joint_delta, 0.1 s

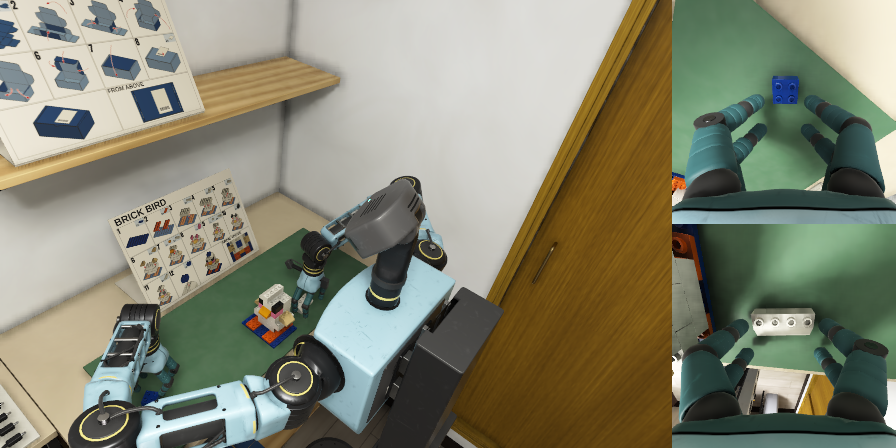R joints 99 55 -118 130 -100 71 -25, 352 -181 34, 0 0 -100, 16 -99 0, 72, tips 19 -44 131, 19 44 131, -19 44 131, -19 -44 131. L joints 99 68 -112 113 88 -76 -101, 431 292 59, 0 0 -100, 82 57 0, 41, tips 18 29 132, 19 -28 131, -19 -28 131, -19 28 131. Torso joints 657. Base. Camera -180 582 1027, 43 -68 -59, -78 -61 14

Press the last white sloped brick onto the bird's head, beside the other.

R492497497497490494504477t500512500i500488500m500488500r500512500 L500500500500500500500501t500500500i500500500m500500500r500501500 B500500500
